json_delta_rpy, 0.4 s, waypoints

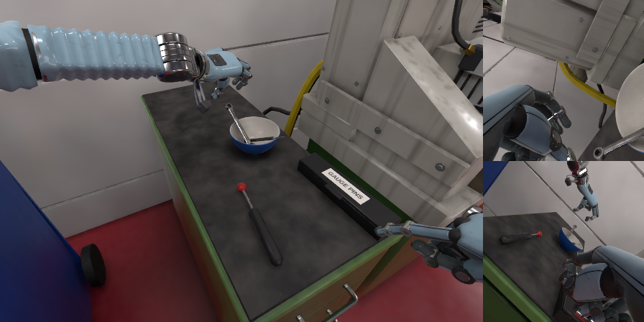R 412 -202 110, 12 1 -99, 64 76 9, 0, tips 34 119 86, 32 167 127, 6 63 69, -9 58 63, -21 58 57. L 753 251 179, 38 39 -84, -84 53 -14, 63, tips 16 -49 128, 26 -129 127, 7 -129 127, -9 -64 71, -20 -60 63. Camera 165 24 465, 72 22 -66, 30 -96 0

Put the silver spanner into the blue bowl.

{"right": {"position": {"x": 0.2, "y": 0.6, "z": 0.3}, "rotation": {"roll": -0.1, "pitch": -0.1, "yaw": 0.0}, "thumb": {"thumb_x": -0.6, "thumb_y": -0.1, "thumb_z": 0.3}, "index": {"index_x": -0.1, "index_y": -0.3, "index_z": 0.4}, "middle": {"middle_x": 0.0, "middle_y": -0.6, "middle_z": 0.4}, "ring": {"ring_x": -0.4, "ring_y": 0.3, "ring_z": 0.2}, "little": {"little_x": 0.6, "little_y": 0.1, "little_z": 0.1}}, "left": {"position": {"x": -72.0, "y": -6.9, "z": 25.9}, "rotation": {"roll": 1.2, "pitch": -11.8, "yaw": -0.5}, "thumb": {"thumb_x": 0.0, "thumb_y": 1.0, "thumb_z": 0.2}, "index": {"index_x": 0.0, "index_y": -0.2, "index_z": 0.3}, "middle": {"middle_x": 0.0, "middle_y": -0.4, "middle_z": 0.3}, "ring": {"ring_x": -0.1, "ring_y": 0.1, "ring_z": -0.1}, "little": {"little_x": 0.6, "little_y": -0.2, "little_z": 0.2}}}
